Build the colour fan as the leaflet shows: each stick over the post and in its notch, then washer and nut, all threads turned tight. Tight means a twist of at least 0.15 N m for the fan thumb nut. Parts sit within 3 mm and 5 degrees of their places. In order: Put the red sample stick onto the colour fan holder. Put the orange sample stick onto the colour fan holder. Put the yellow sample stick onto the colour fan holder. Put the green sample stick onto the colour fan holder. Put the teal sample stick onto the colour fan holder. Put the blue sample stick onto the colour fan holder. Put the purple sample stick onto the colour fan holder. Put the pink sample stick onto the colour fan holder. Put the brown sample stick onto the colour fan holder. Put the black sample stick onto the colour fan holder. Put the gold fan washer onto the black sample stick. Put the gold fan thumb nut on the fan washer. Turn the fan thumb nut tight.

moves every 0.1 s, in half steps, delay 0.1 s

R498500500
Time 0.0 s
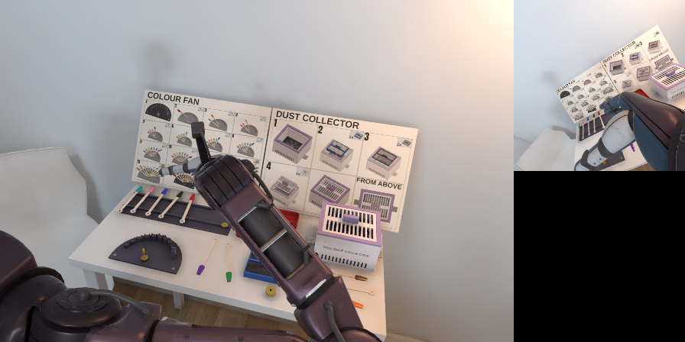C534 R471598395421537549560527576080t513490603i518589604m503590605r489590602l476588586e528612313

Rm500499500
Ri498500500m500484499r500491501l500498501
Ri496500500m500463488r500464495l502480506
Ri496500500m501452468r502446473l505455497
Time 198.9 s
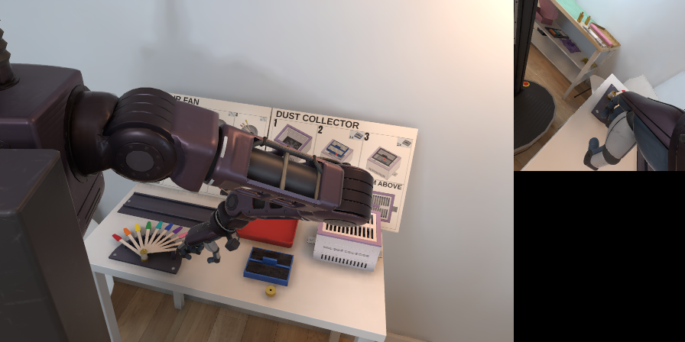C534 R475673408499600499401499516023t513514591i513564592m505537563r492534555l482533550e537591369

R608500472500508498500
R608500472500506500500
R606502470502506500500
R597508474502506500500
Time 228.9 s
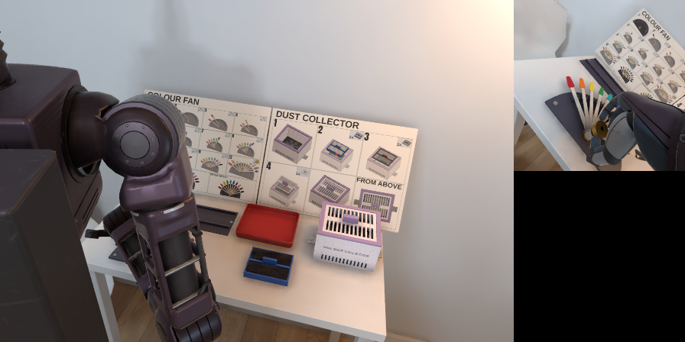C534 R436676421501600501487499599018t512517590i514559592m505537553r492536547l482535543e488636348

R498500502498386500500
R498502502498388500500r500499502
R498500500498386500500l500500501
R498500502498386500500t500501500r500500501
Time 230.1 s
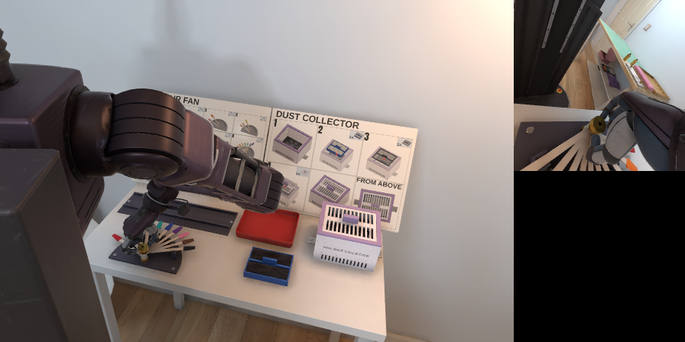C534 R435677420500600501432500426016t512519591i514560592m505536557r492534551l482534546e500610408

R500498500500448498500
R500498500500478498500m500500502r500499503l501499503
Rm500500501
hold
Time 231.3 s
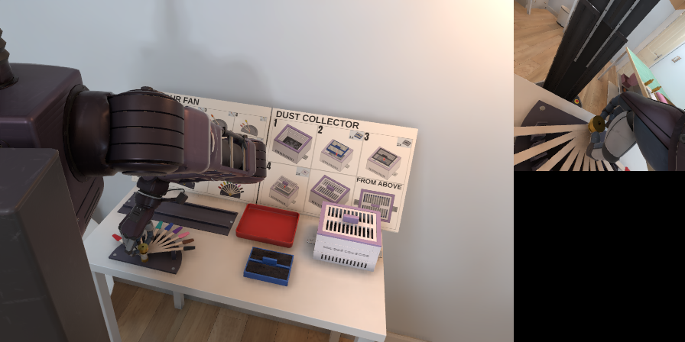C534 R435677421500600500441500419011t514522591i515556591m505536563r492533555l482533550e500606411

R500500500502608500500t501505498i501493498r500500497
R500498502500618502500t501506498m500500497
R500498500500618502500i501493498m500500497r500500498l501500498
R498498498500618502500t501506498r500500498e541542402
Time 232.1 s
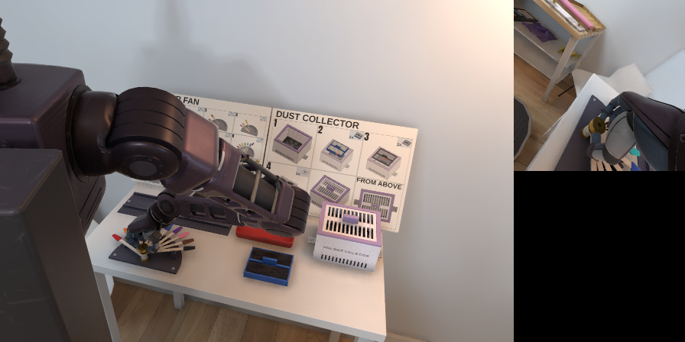C534 R437677421500600499415501553009t512523591i515553591m505536556r492533550l483533545e513620378

R496500499504628499500
R494500499504626499500
R492498502502624500500t504509496m500501499r499501499l500501499e344570389
R492498502502612500500e323552394
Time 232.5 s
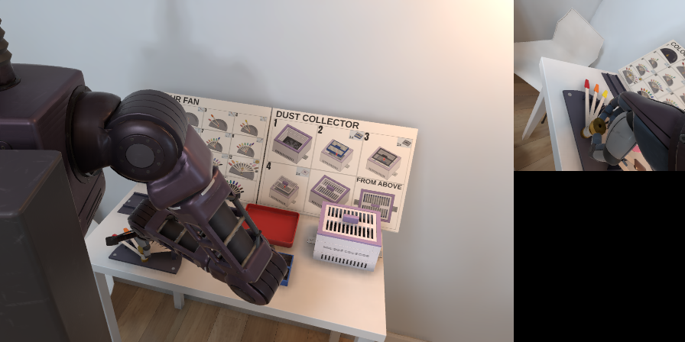C534 R437677420500600500473500596009t511523591i515553591m505536554r492533549l483533544e500632361

R494498501502598498500e325530412
R494500501500562498500e379510449
Rt505509496m500501499r500501499l500501499
R495500503500506498500
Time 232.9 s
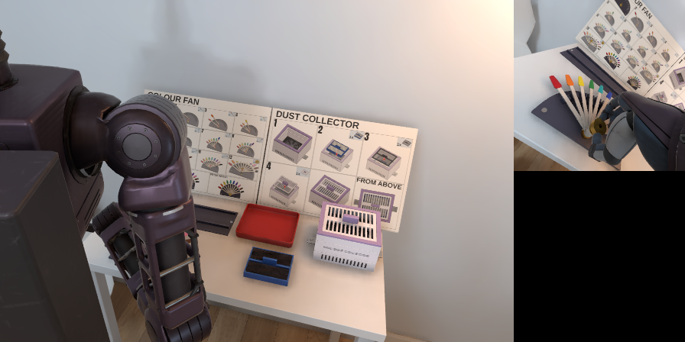C534 R437677420499600500537500593009t511523591i515553592m505537554r491534548l482534543e469638343

hold
hold
R496500503500500500500
hold
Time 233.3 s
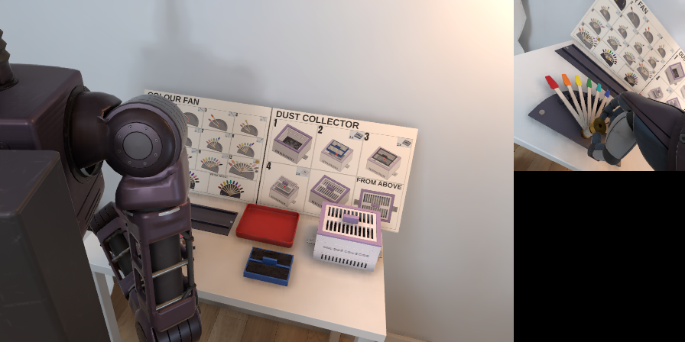C534 R437677420500600501538500593010t512523591i515553592m505538553r492535547l482535543e469638343

hold
Rt504508496r500501500
Ri501493496
Rt502504498i501496498
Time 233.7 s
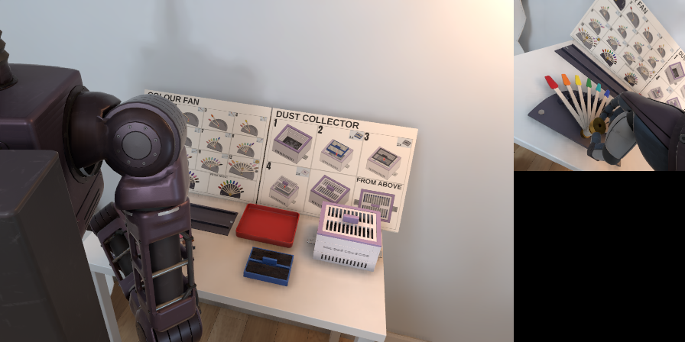C534 R438677420499600501538500593010t513523591i515553592m505538553r492535547l482535542e469638343

R491500504498496498500t499500500i500500501r500499500e485500499
R489500506497486496500t499497500i500502500r500499500e487500495
R491502506499470496500t499495501i499504500e512498498
R495502505500444498500t500495500i500504499e564496511
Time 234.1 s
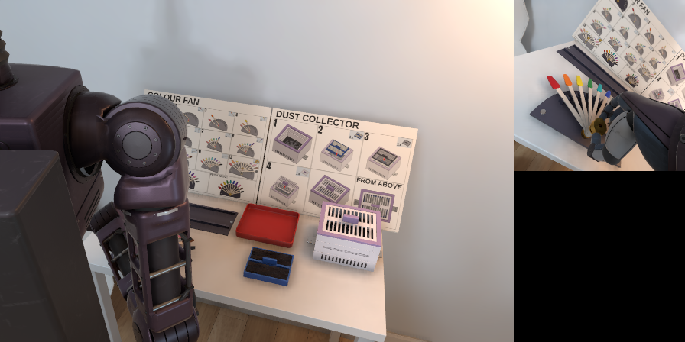C534 R437677420500600500532500595013t512521591i514555592m505538553r492535547l482535542e469638342

R498502502500414500500
R500500502498396500500t501500499i500503500m500499503r500500502l500500502
R498500502498386500500m500500505r500499503l500499502
R496500503498386500500m500500505l500499502
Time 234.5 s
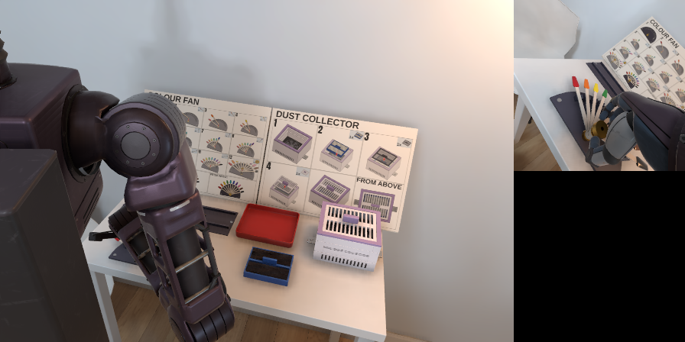C534 R436677421501600500476500597018t513517591i514559592m505537554r492535548l482535543e492635352

R496500501498386500500m500499504
R498500500496386501500t500501500m500499502r500500502l500500501
R500500502496388501500l500500501
R501500504496388501500t499502500l500500501
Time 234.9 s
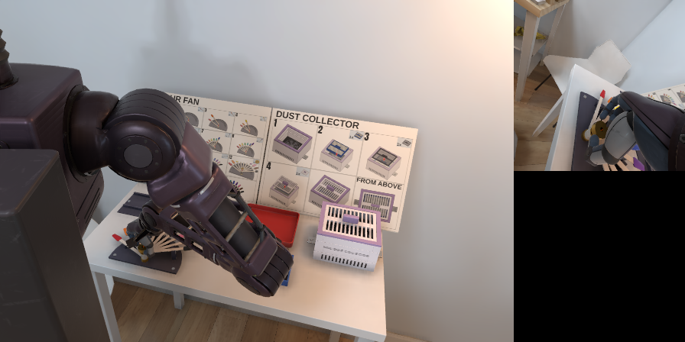C534 R436677420502600500415501553018t514518591i514560592m505537559r492534551l482534545e511623375

R499500504498388502500r500500501l500500501
R496498503498386502500r500500501l500500501e483464595
R496498501496386501500
R495498497496384501500m500500501r500500501l500500501
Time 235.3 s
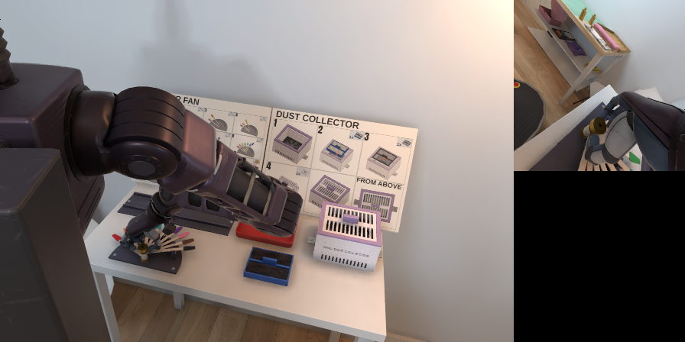C534 R436677421501600501402501481016t513519591i514560592m505537559r492534552l481534546e509615394

R495498497496386501500t500499500m500500502r500500502l500500501e438478586
R495498497498392500500m500500503r500500502l501499503e439464588
R498498498498406500500r500500502e440454586
R500498498498434498500e455462560
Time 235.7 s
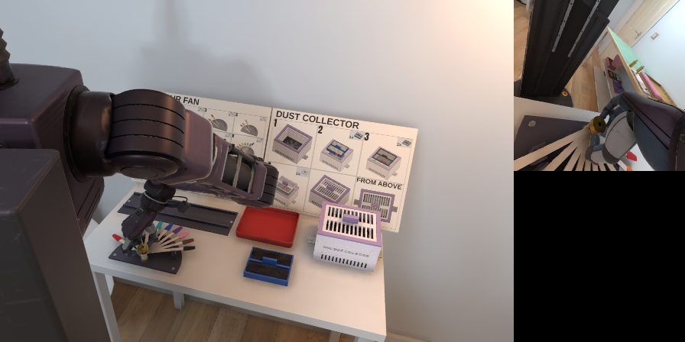C534 R435677421500600500439501420017t513519591i514560592m505537561r492534554l482533548e498609410

R500498500500466498500r500500501l500500501
hold
hold
hold
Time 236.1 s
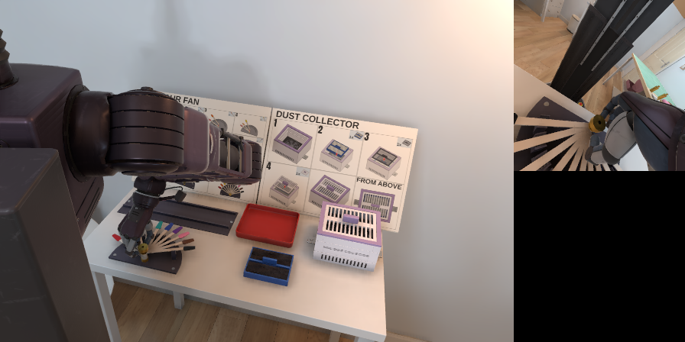C534 R435677421501600500458500409017t513519591i514560592m505537562r492534555l482533550e494607414

Rt501501500i500498500
R498500498500502500500t501505500i500495500
R498500498500506500500i500495500e503492504
R500500498500512500500i501495500
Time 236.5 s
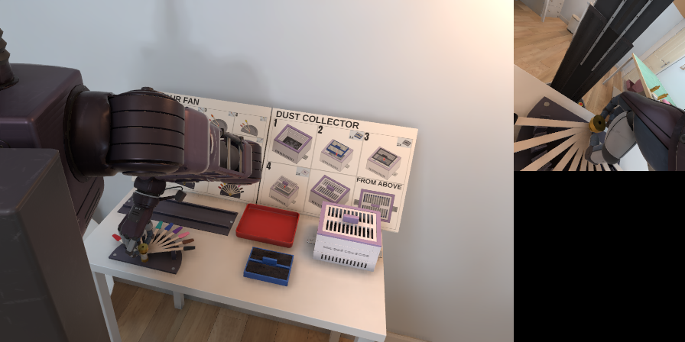C534 R435677421501600500457500409013t514521591i514557592m505537562r492534555l482533550e495606414

R500498500500520500500i500500499
R498498500500538500500t500502499
R498500500500560500500t500499499i500497499
R500500500500588500500t500502498i501493498m500500499r500500498l500500499
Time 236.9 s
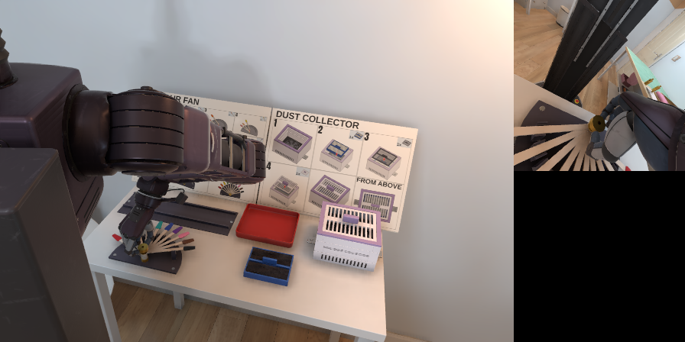C534 R435677421501600500441500419010t514524591i514557591m505537562r492534555l482533550e499606411

R502500500502608500500t501505498i502490497m500500497l501500498
R502500498502620500500t501507498r500500497
R500498498502620502500t502508498i502492497m500500497l501500498
R499498496500620502500t502508497i501492497m500500497r500500498l500500498e543540403
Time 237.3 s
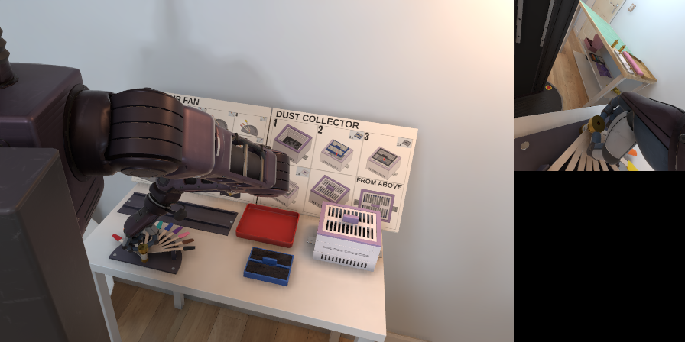C534 R436677421502600500405502468009t513523590i515553591m505537560r492534553l483533548e509607403

R499498494500622502500t503509497r500500498l500500498
R496500493502624500500t503508496m500500497r500500498l500500498
R494498493504624499500r500500498
R493498495504626501500
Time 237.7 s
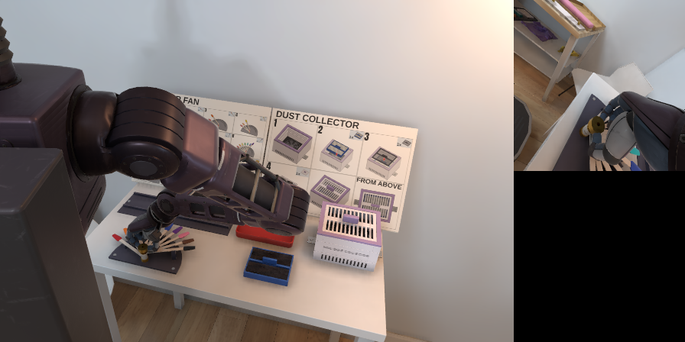C534 R437677421502600499416502554008t512523591i515552591m505537556r492534551l482533546e513620378

R493498495504624501500m500500498r500500498l500501498
R491498496504626499500
R487498499504624499500e344572389
R488498500502614500500m500501499r499501499l500501499e316554389
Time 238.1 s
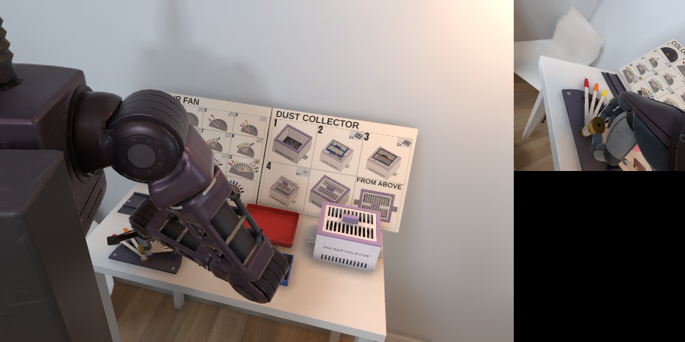C534 R438677421500600500483500599008t510524591i515552591m506537554r492534549l482534544e493635356

R488498500502598498500e306530399
R488498500499562496500e361510439
Re430500476
Rt505507497i502491496r500501499
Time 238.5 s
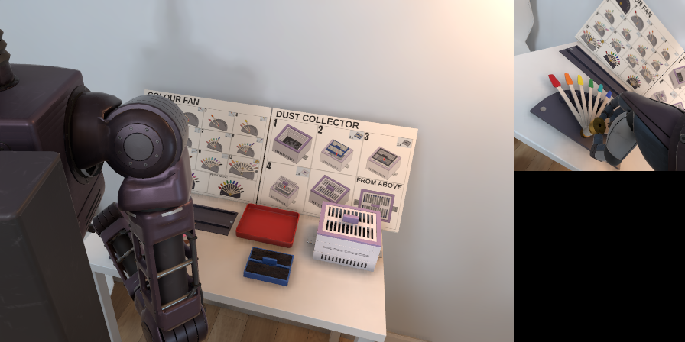C534 R438677420500600500538500593009t510524590i515553592m505538553r491534548l482535543e467638342

hold
hold
R485498505500498500500t503504499i501495498
R485498507500494502500t501500500i500499500e487500495
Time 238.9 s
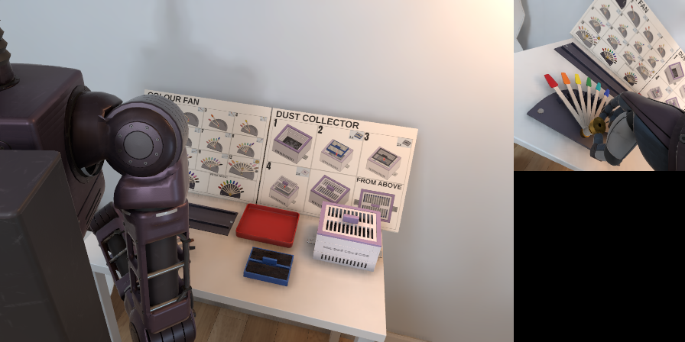C534 R438677420501600500538500592009t509524591i515553592m505538553r491535547l482535543e467638342

R485500507500480502500t500498500i499502500r500499500e496500491
R487500507500460500500t500496500i499504500
R491500506500430498500t502494499i499506499m500499502r500500501l500500501
R497500505500404498500t505495500m500499505r500501504l500499503
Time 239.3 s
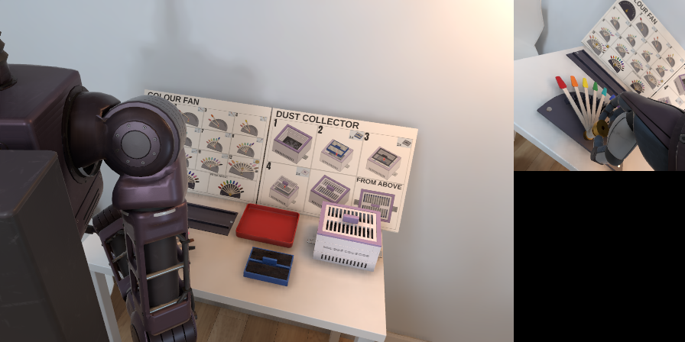C534 R436677421500600500514499599015t508519591i514557592m505538553r492534547l482535543e472638342

R498500502500390500500t507496499m500499506r500500504
R498500502498386500500m500499506l500498504
R498500502498386500500t502501500m500500505r500498503l500500503
R498500500498384500500r500498503
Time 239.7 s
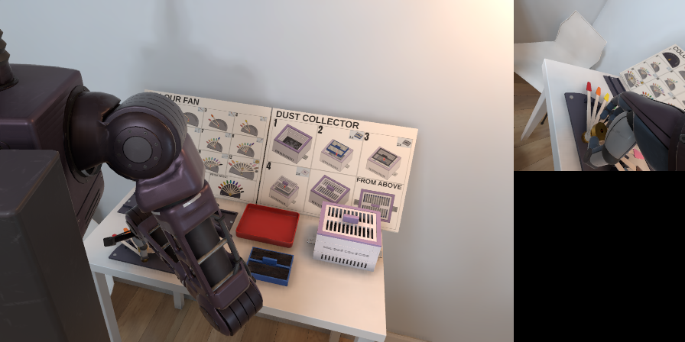C534 R435677421501600501444500583020t515516590i514560592m505536561r492534552l482533547e499632358

R498500500498384500500t499502500l501500501
R498500502498386500500r500500502l500500501
R499500504498386500500t499502499
R499500504498388500500r500501501l500500501
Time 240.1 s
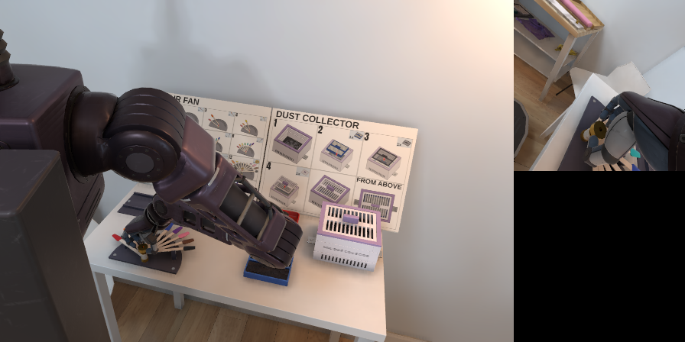C534 R435677421501600501402501521019t515517591i514560592m505537562r492533554l482534549e512620382

R496500503498386500500t498502499r500501501
R494498499496386501500l501499501
R495498497496384501500t500501500
R495498497498386500500e436474585
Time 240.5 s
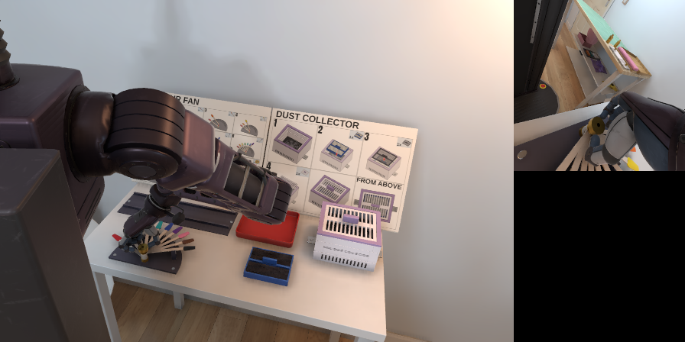C534 R435677421501600501414501448017t513518590i514560592m505537562r492534555l482533550e505615399

R495498497498396500500e439460588
R498498498498414500500e445454579
R500498500498446500500
hold
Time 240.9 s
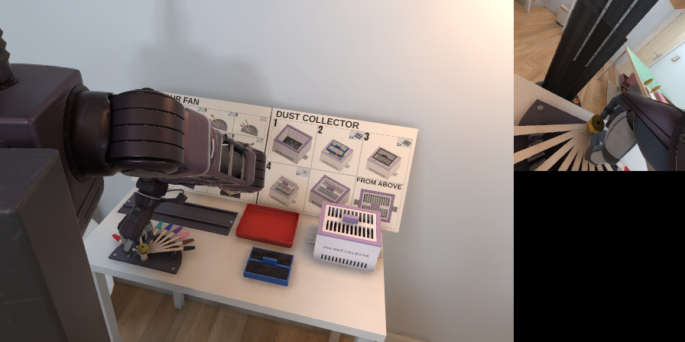C534 R435677421500600500456500410017t514519590i514560592m505537562r492534555l482533550e495608413

hold
hold
hold
Rt501505500i501495500e501492506
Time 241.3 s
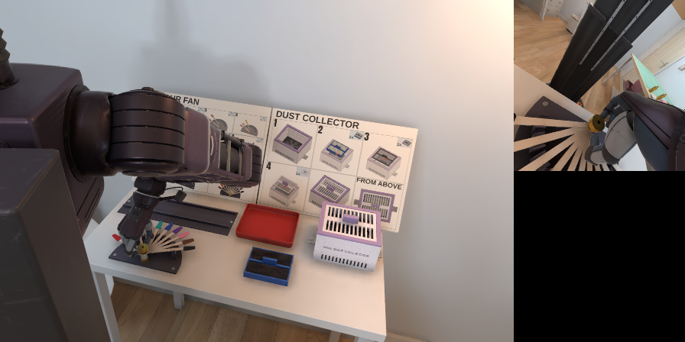C534 R435677421500600500458499409017t514519590i514560592m505537562r492534555l482533550e494608413

R498500498502504498500
R498500498502510498500i501495500e507488505
R500500498500520500500i500495500
R500498500500540500500t500497500i500499499
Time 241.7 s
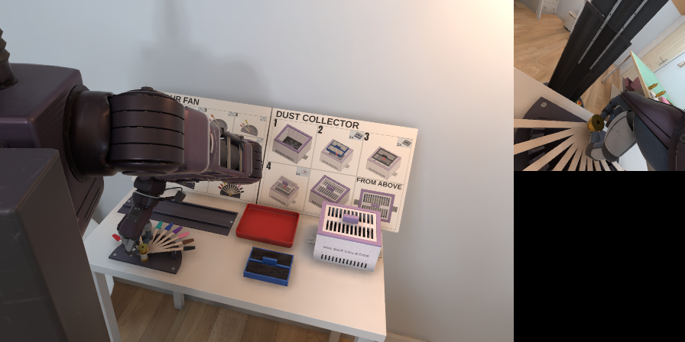C534 R435677421500600500452500412010t514523590i515556592m505537562r492534555l482533550e495606414

R498500500500562500500t500500499i501497498m500500499r500500499l500500499
R500500500500588500500t500503498i501495497m500500497r500500497l500500498
R500500500502608502500t500507498i501492497
R502500500502620500500t501507498m500500497l501500498
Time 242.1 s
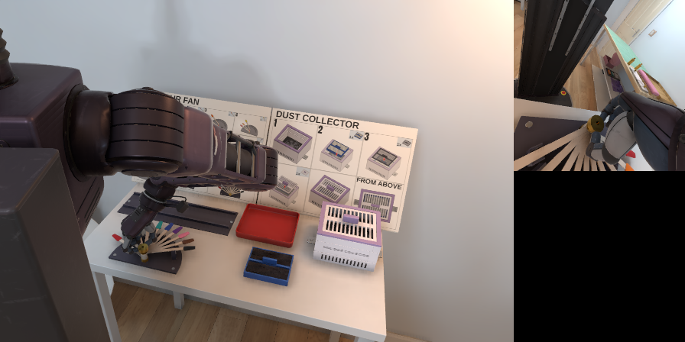C534 R435677421501600500414501450008t513523589i515552590m506537560r492534553l482533548e506607406

R500498498500622502500m500500497r500500498l501500498
R499498494500620502500t503508498i501493498r500500498e545534409
R496498493500618502500m500500497r500500498l500500498
R494500491500618502500i501494498r500500498l500500498
